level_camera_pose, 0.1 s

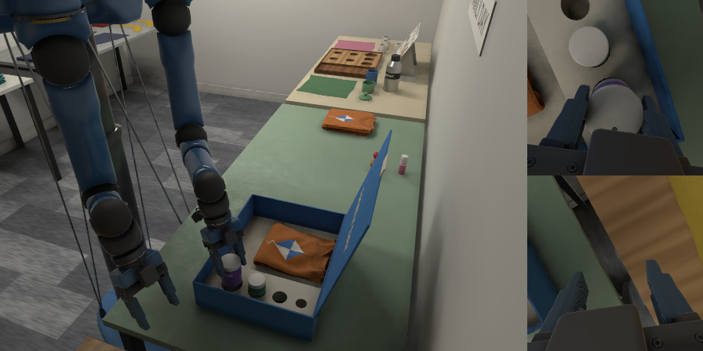R -225 688 534, 32 91 -26, -63 0 -78, 66. L -91 766 734, 20 95 -25, -78 0 -62, 56. Base. Camera 881, 0 55 83, 100 1 0
R444672384532591474437500422066 L477691434520595475422500438056 B500500500

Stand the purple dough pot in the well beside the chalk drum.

L477692434520595475422500438051
